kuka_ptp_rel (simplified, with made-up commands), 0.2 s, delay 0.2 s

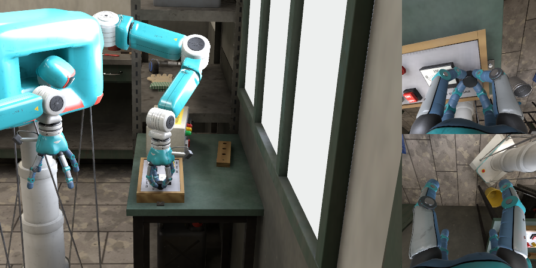R joints 59 45 -68 126 71 -93 -1, 321 -152 177, 0 0 -100, 0 100 0, 126, tips 0 -73 123, 72 0 123, 0 72 123, -72 0 123. L joints 70 47 -102 106 -110 58 69, 375 203 51, 0 1 -100, 98 -20 0, 18, tips 0 17 121, 15 0 121, 0 -15 121, -18 0 122. Torso joints 616. Base. Camera 1472 -914 815, -60 72 -35, 76 65 3

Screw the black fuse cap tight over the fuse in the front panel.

R: PTP_REL {A1 0.03, A2 -0.06, A3 -0.02, A4 -0.01, A5 0.00, A6 -0.03, A7 0.05}
L: PTP_REL {A1 2.01, A2 -0.42, A3 -2.52, A4 -0.03, A5 0.93, A6 -2.14, A7 -24.45}
L: GRIP(2.9)
L: SET_thumb({thumb_x 0.0, thumb_y -0.7, thumb_z -0.6})
L: SET_index({index_x -1.2, index_y 0.0, index_z -1.6})
L: SET_middle({middle_x 0.0, middle_y 1.1, middle_z -1.6})
L: SET_ring({ring_x 0.8, ring_y 0.0, ring_z -1.1})
